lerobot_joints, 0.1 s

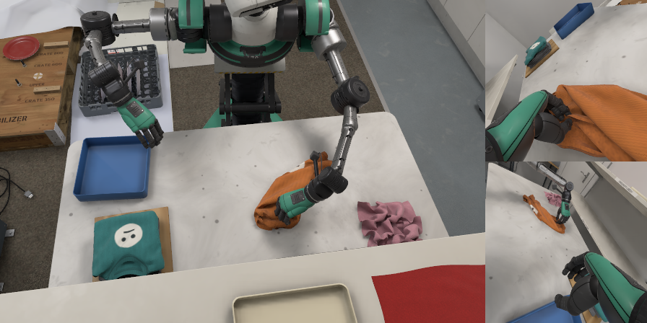R joints 105 90 -71 112 113 -72 -27, 483 -330 186, 0 0 -100, 65 76 0, 40, tips 15 20 124, 21 74 125, 4 74 125, -13 75 121, -28 77 109. L joints 88 21 -62 51 94 -75 -61, 675 90 18, 0 2 -100, -14 99 2, 0, tips 18 -47 120, 22 -61 125, 4 -57 124, -12 -55 122, -28 -57 109. Torso joints 123. Base. Camera 1158 -92 1093, -53 4 -85, 4 100 2
{"right_j1.pos": 105.0, "right_j2.pos": 89.7, "right_j3.pos": -71.4, "right_j4.pos": 111.5, "right_j5.pos": 112.7, "right_j6.pos": -71.9, "right_j7.pos": -27.1, "right_grip.pos": 41, "right_thumb_x.pos": 15.1, "right_thumb_y.pos": 19.6, "right_thumb_z.pos": 124.2, "right_index_x.pos": 21.2, "right_index_y.pos": 74.4, "right_index_z.pos": 125.4, "right_middle_x.pos": 3.9, "right_middle_y.pos": 74.4, "right_middle_z.pos": 125.3, "right_ring_x.pos": -12.8, "right_ring_y.pos": 75.1, "right_ring_z.pos": 121.4, "right_little_x.pos": -27.6, "right_little_y.pos": 76.6, "right_little_z.pos": 109.3, "left_j1.pos": 88.3, "left_j2.pos": 21.2, "left_j3.pos": -62.1, "left_j4.pos": 50.8, "left_j5.pos": 93.8, "left_j6.pos": -75.1, "left_j7.pos": -60.7, "left_grip.pos": 0, "left_thumb_x.pos": 17.6, "left_thumb_y.pos": -46.5, "left_thumb_z.pos": 120.1, "left_index_x.pos": 22.0, "left_index_y.pos": -60.6, "left_index_z.pos": 125.2, "left_middle_x.pos": 4.3, "left_middle_y.pos": -57.3, "left_middle_z.pos": 124.5, "left_ring_x.pos": -12.4, "left_ring_y.pos": -55.0, "left_ring_z.pos": 121.6, "left_little_x.pos": -27.6, "left_little_y.pos": -56.6, "left_little_z.pos": 109.5, "t1.pos": 122.6, "forward.pos": 0.0, "left.pos": 0.0, "turn_left.pos": 0.0}

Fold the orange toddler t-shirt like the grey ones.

{"right_j1.pos": 105.0, "right_j2.pos": 89.7, "right_j3.pos": -71.4, "right_j4.pos": 111.5, "right_j5.pos": 112.7, "right_j6.pos": -71.9, "right_j7.pos": -27.1, "right_grip.pos": 41, "right_thumb_x.pos": 15.3, "right_thumb_y.pos": 19.4, "right_thumb_z.pos": 124.3, "right_index_x.pos": 21.2, "right_index_y.pos": 74.5, "right_index_z.pos": 125.4, "right_middle_x.pos": 4.0, "right_middle_y.pos": 74.4, "right_middle_z.pos": 125.3, "right_ring_x.pos": -12.8, "right_ring_y.pos": 75.1, "right_ring_z.pos": 121.4, "right_little_x.pos": -27.6, "right_little_y.pos": 76.8, "right_little_z.pos": 109.3, "left_j1.pos": 88.3, "left_j2.pos": 21.1, "left_j3.pos": -62.1, "left_j4.pos": 50.6, "left_j5.pos": 93.9, "left_j6.pos": -75.1, "left_j7.pos": -60.8, "left_grip.pos": 0, "left_thumb_x.pos": 18.6, "left_thumb_y.pos": -65.5, "left_thumb_z.pos": 110.3, "left_index_x.pos": 19.9, "left_index_y.pos": -41.7, "left_index_z.pos": 118.4, "left_middle_x.pos": 4.2, "left_middle_y.pos": -49.2, "left_middle_z.pos": 121.4, "left_ring_x.pos": -12.4, "left_ring_y.pos": -52.9, "left_ring_z.pos": 121.6, "left_little_x.pos": -27.8, "left_little_y.pos": -54.5, "left_little_z.pos": 109.4, "t1.pos": 122.5, "forward.pos": 0.0, "left.pos": -0.2, "turn_left.pos": 0.0}
